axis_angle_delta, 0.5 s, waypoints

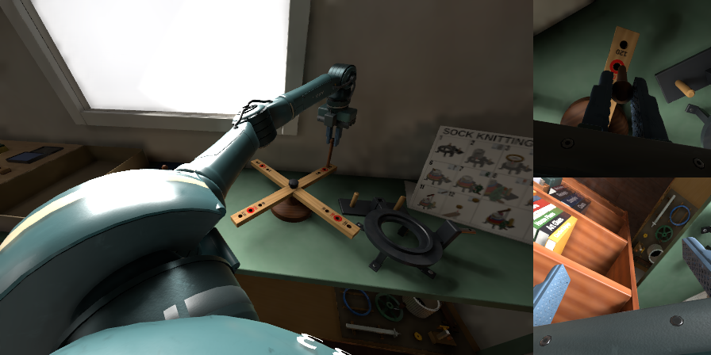R 399 -257 405, 0 0 -100, 0 100 0, 110. L 633 391 209, 18 1 -98, 9 -100 1, 19. Base. Head 52 36. Camera 83 69 479, 49 64 -59, 79 -61 0

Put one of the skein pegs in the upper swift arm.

right position: 0.0 0.0 0.0
left position: -0.3 0.1 -0.4; rotation: 0.81 -0.58 0.03 2.0; gripper: 0.0
